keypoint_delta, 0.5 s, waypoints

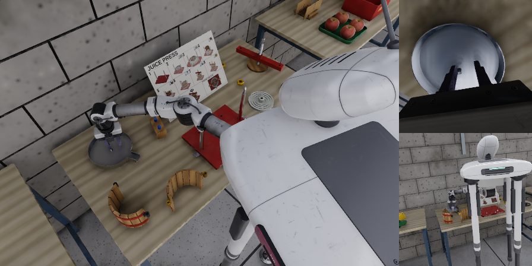R -395 1055 701, -1 100 0, 95 1 30, 40. Base. Camera 1806, 0 81 59, 100 0 0

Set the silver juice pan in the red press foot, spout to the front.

R498494499499501501508499503 B500500500
